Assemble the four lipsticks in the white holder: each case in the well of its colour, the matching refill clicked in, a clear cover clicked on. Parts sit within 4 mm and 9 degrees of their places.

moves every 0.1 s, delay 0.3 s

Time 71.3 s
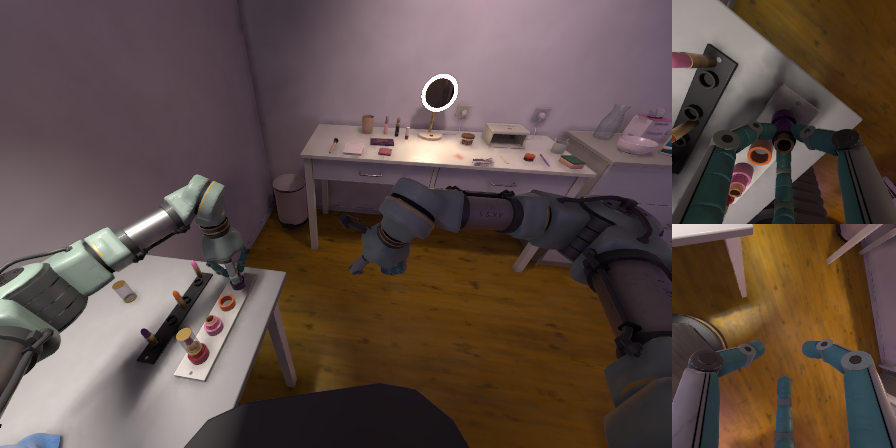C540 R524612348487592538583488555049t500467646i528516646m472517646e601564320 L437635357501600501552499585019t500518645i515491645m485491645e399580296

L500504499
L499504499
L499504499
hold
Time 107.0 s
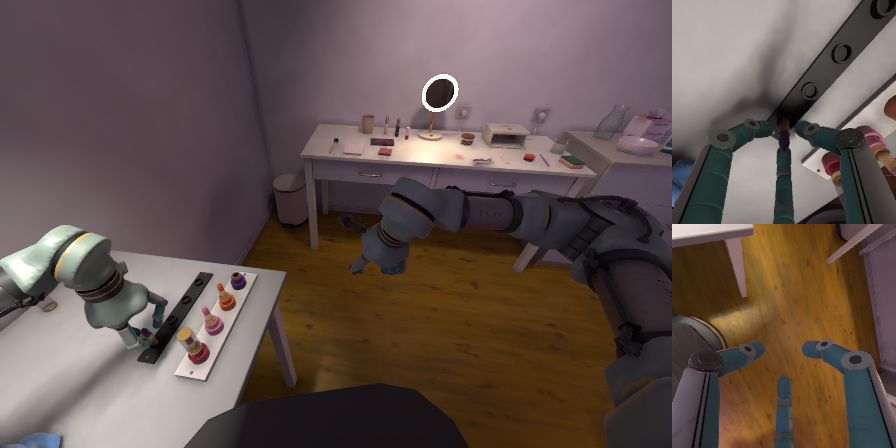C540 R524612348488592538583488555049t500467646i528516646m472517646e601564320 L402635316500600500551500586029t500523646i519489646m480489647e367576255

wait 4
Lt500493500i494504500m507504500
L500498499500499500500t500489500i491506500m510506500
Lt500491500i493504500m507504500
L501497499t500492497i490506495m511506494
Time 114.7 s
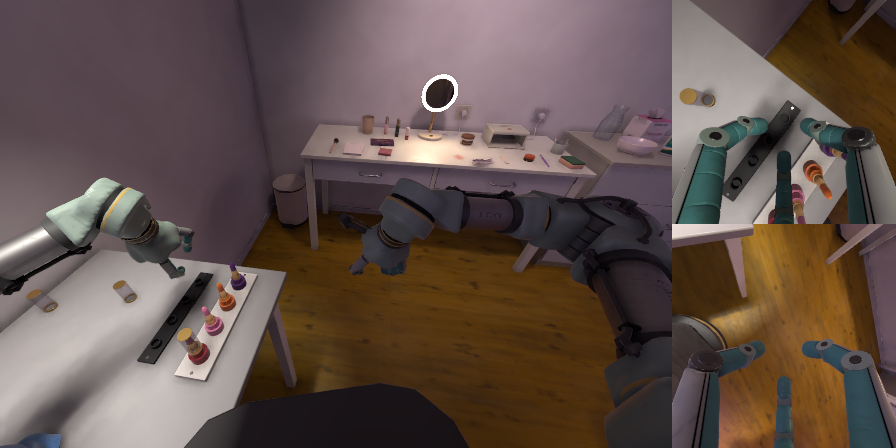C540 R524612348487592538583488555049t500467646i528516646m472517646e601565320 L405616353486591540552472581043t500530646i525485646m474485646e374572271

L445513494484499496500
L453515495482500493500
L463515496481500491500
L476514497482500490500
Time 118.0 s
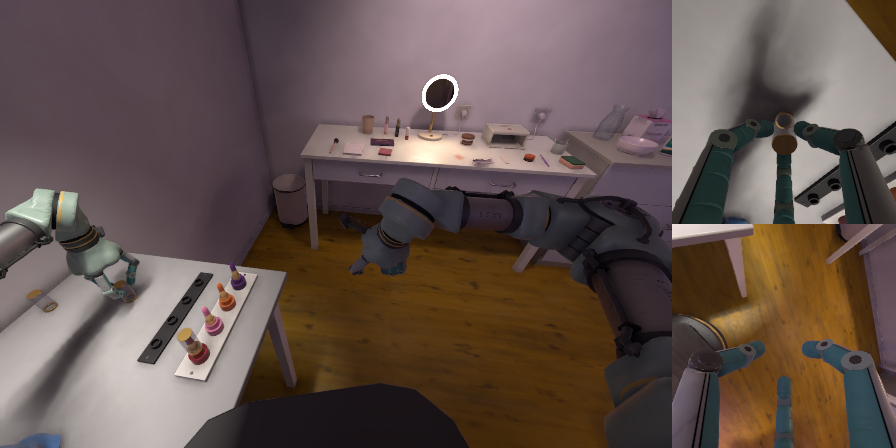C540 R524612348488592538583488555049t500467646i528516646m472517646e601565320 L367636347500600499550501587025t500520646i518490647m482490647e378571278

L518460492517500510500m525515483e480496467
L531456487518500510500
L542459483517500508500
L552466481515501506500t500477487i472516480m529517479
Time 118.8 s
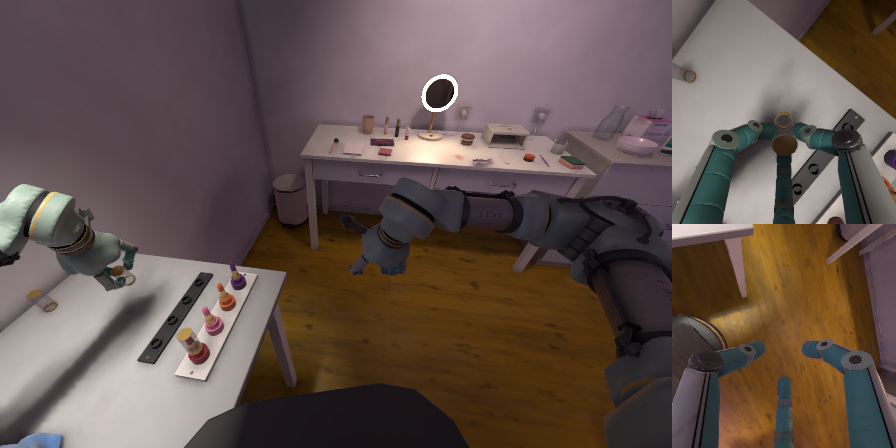C540 R524612348488592538583488555049t500467646i528516646m472517646e601565320 L381617343481593532552482584020t500519645i515491645m484491645e367568258

L560487479494501492500
L560490480489501491500
L559493480485501491500
L553497483481501492500
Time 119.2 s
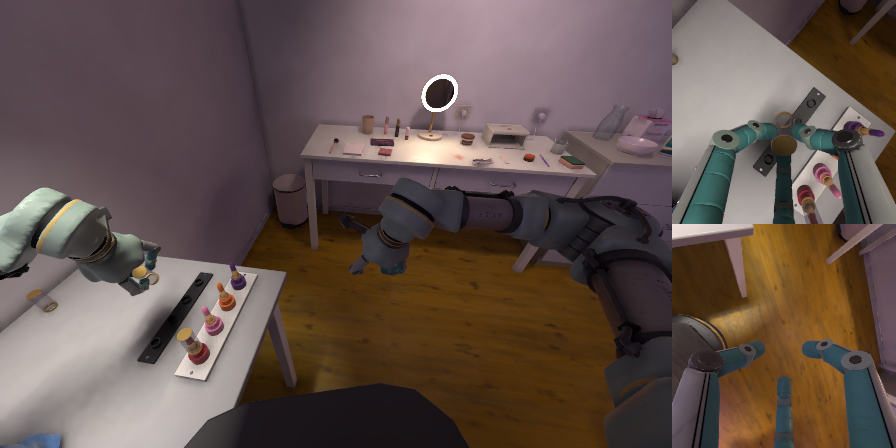C540 R524612348488592538583488555049t500467646i528516646m472517646e601565320 L403610336483591539552475582020t500518644i515491645m484491645e367567260

L544501486479500493500
L530504491480500495500
L518506494483500496500
L508504497489500497500
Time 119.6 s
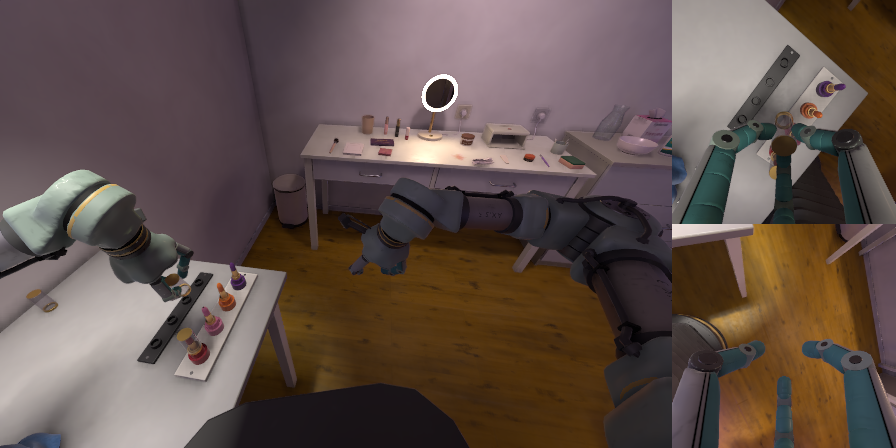C540 R524612348488592538583488555049t500467646i528516646m472517646e601565320 L424608329494597523550483585020t500518644i515491645m484491645e374565273

hold
hold
hold
L500501498
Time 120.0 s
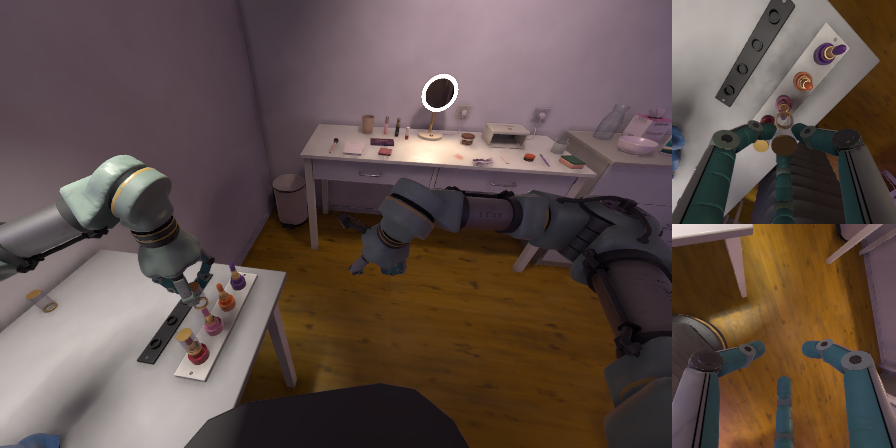C540 R524612348487592538583488555049t500467646i528516646m472517646e601565320 L433610325499600501550500587020t500518644i515491645m484491645e380565281

L500503497
L500507497
L500510498
L500515499
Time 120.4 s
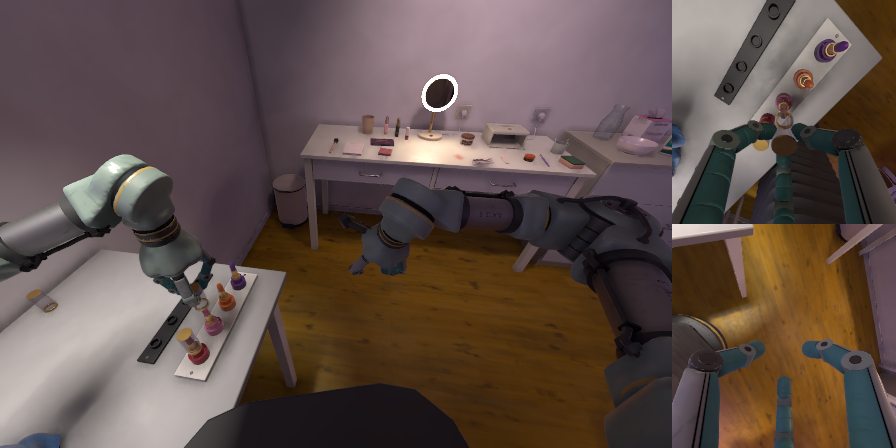C540 R524612348487592538583488555049t500467646i528516646m472517646e601565320 L433610325500600500550500587020t500518644i515491645m484491645e380565281

L501519499
L501518499
L501514499
L500507499
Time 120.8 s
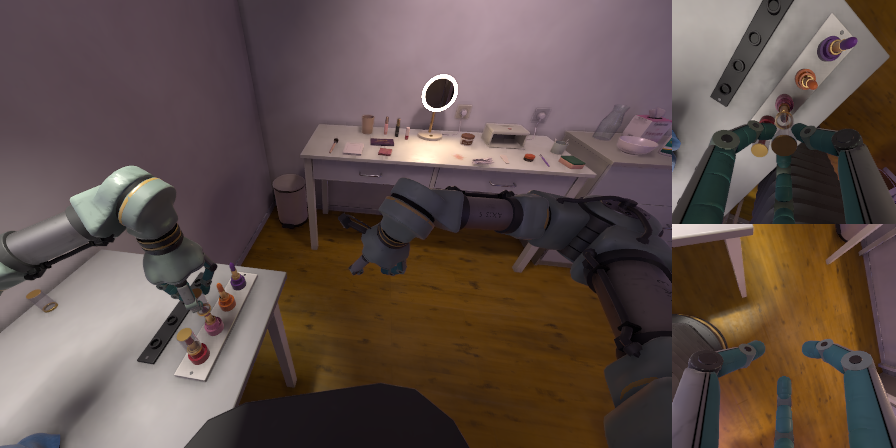C540 R524612348487592538583488555049t500467646i528516646m472517646e601565320 L433615325500600500550500587020t500518644i515491645m484491645e380568281

hold
hold
hold
hold
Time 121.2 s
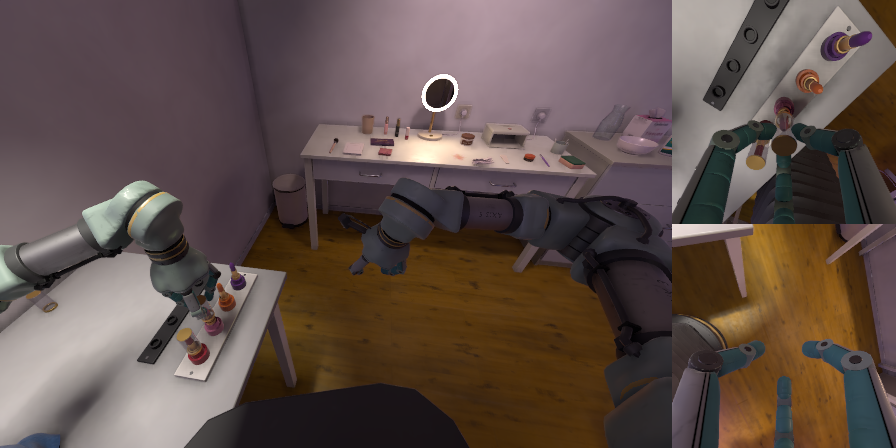C540 R524612348487592538583488555049t500467646i528516646m472517646e601565320 L433620325500600500550500587020t500518644i515491645m484491645e380571280

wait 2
L500499500
L500501500499500499500
L500502501
L500503500
L500503499
L501504499
L501504499
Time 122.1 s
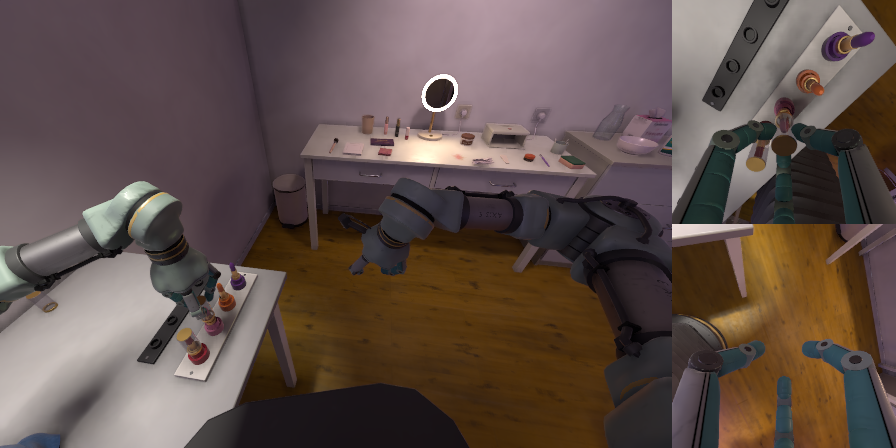C540 R524612348487592538583488555049t500467646i528516646m472517646e601565320 L433621325501600499550500587020t500518644i515491645m484491645e380572280

L501504499
L500504499m534521471
L500504499
L500503499
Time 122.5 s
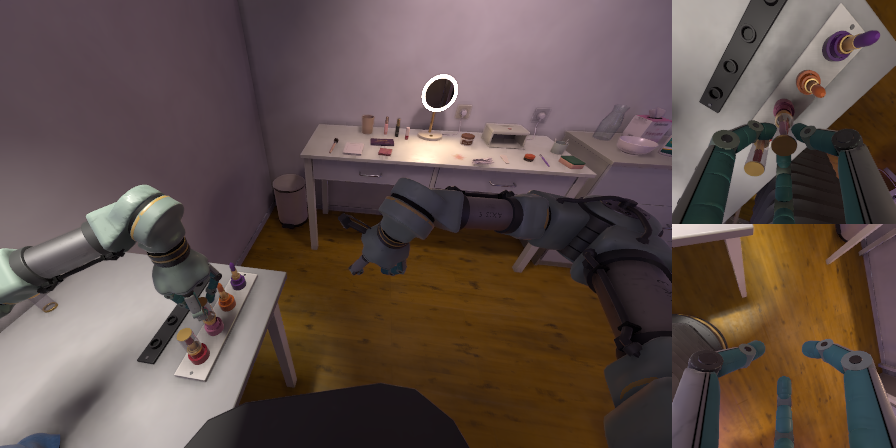C540 R524612348487592538583488555049t500467646i528516646m472517646e601565320 L433622326501600499550500587020t500518644i515491645m484491645e380573280

L500505499
L500505499
L500497499
hold
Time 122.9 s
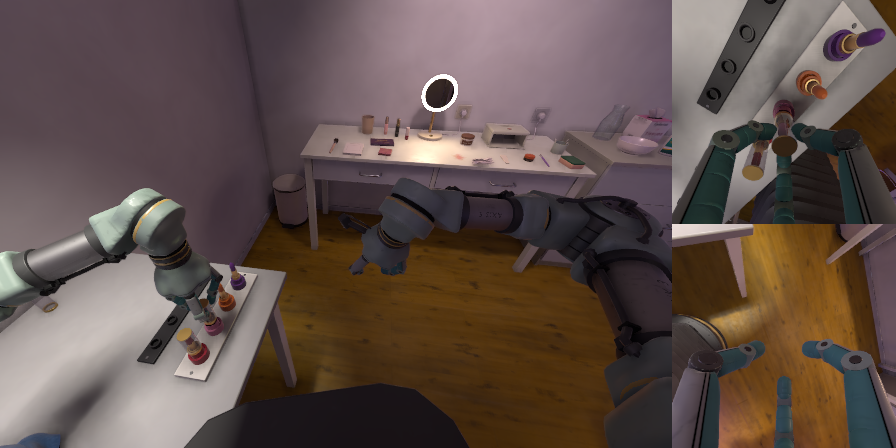C540 R524612348487592538583488555049t500467646i528516646m472517646e601565320 L433624326501600499550500587020t500518645i515491644m484491645e380574280

hold
hold
hold
hold
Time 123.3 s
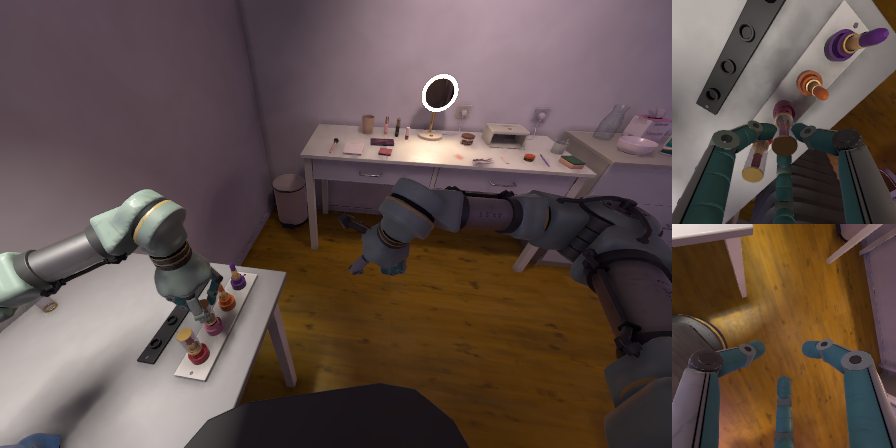C540 R524612348488592538583488555049t500467646i528516646m472517646e601565320 L433624325501600499550500587020t500518645i515491644m484491645e380574279

L497500499
L494500499501500500500i468520474
L496500496
L501499494
L505499495
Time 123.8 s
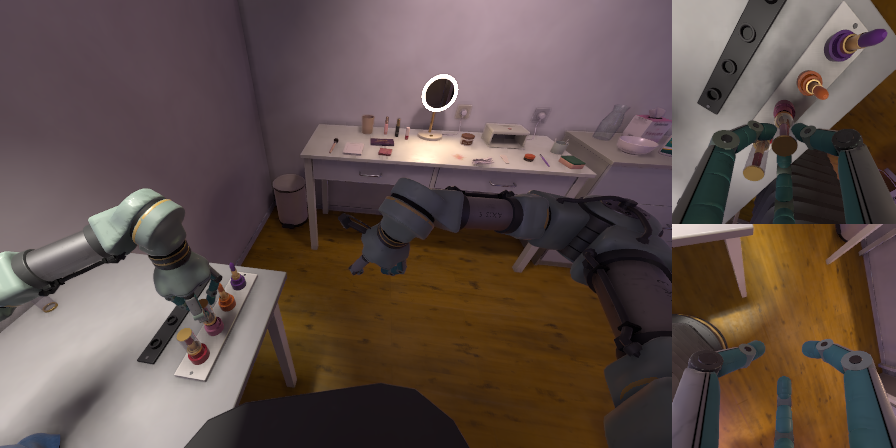C540 R524612348487592538583488555049t500467646i528516646m472517646e601565320 L432624325501600499550500587020t500518645i515491644m484491645e380573279

L508499497
L508499501
L506499505
L501499506
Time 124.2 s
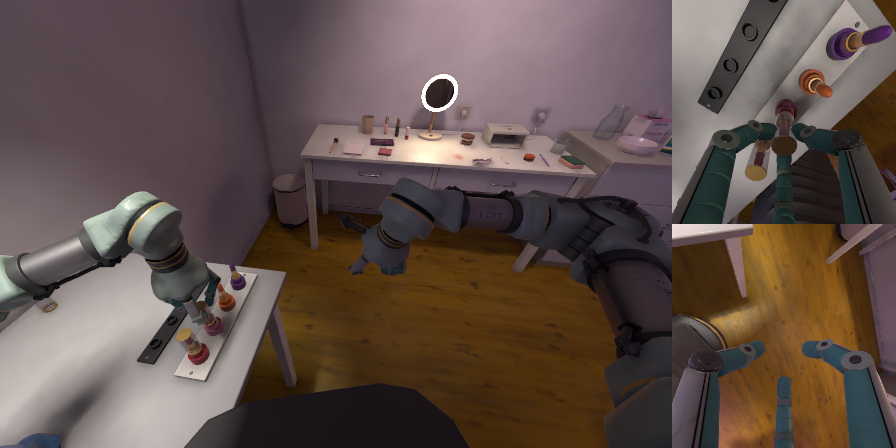C540 R524612348487592538583488555049t500467646i528516646m472517646e601565320 L432624324501600500550499587020t500518645i515491645m484491645e379574278

L497498506
L494498503
L493498500t500478487i473516481m529519478
L494499496t500481490i477514485m525516483
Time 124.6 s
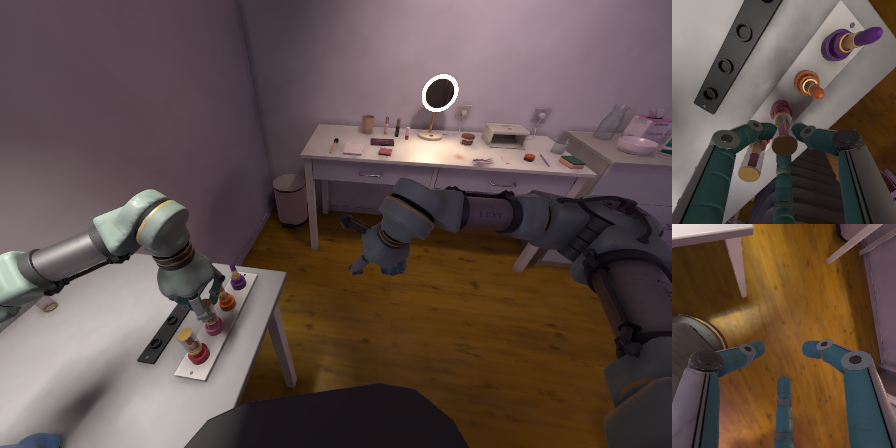C540 R524612348488592538583488555049t500467646i528516646m472517646e601565320 L434624326501600500550500587020t500518645i515491645m484491645e381574280

L496499493t500480489i475515483m526517481
L501500495t500477487i471517479m529519477
L505501498t500476486m530519476
L505502500i470518478m531519476
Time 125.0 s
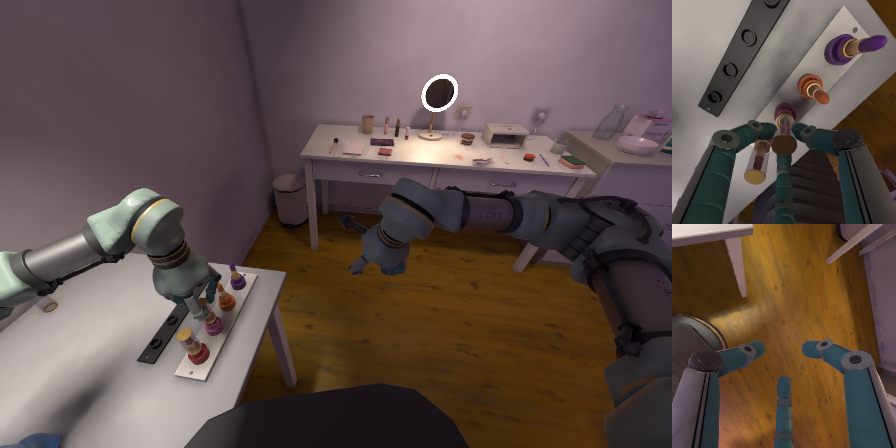C540 R524612348487592538583488555049t500467646i528516646m472517646e601565320 L431624326501600500550500587020t500518645i516491645m484491645e379573279

Lt500475485m531519475
L501499499
hold
hold
